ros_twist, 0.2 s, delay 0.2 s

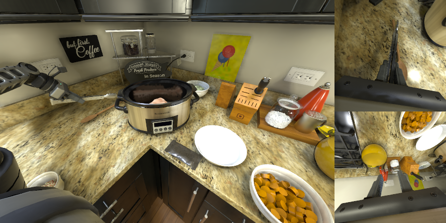R 390 -339 284, 68 19 -71, -27 96 0, 40. L 375 684 96, 53 -22 -82, -41 -91 -2, 17. Base. Head 28 38. Camera 117 41 435, 70 37 -62, 47 -88 0

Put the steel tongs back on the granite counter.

right_twist: {linear: {x: 0.000, y: 0.000, z: 0.000}, angular: {x: 0.00, y: 0.00, z: 0.00}}
right_gripper: {position: 0.040}
left_twist: {linear: {x: 0.112, y: 0.077, z: -0.041}, angular: {x: -0.07, y: -0.27, z: 1.14}}
left_gripper: {position: 0.009}
cmd_vel: {linear: {x: 0.000, y: 0.000}, angular: {z: 0.00}}
head: {pan: 0.00, tilt: 0.00}
